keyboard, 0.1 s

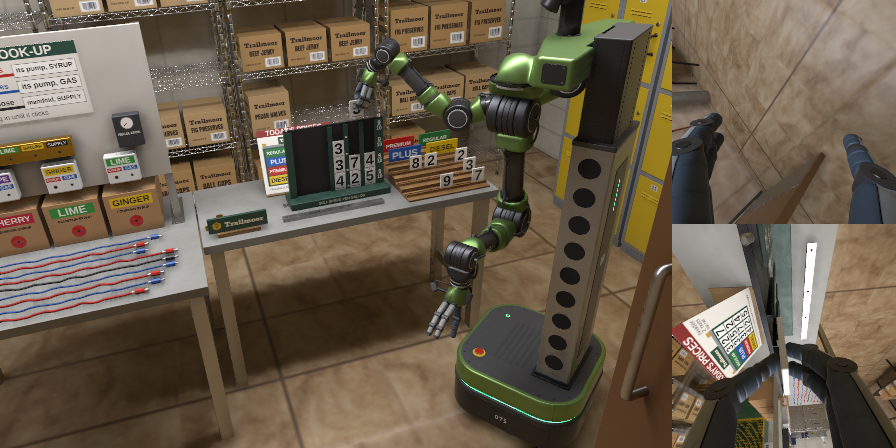R 44 644 2045, -41 90 -15, 30 -1 -95, 2, tips 0 -10 145, 12 8 147, -12 8 146. L 252 1068 1221, -38 81 -45, 52 59 62, 126, tips 0 75 145, 12 -74 147, -12 -74 147. Base. Camera 1760, -3 49 87, 100 6 0

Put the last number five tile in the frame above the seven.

R> f1 x2
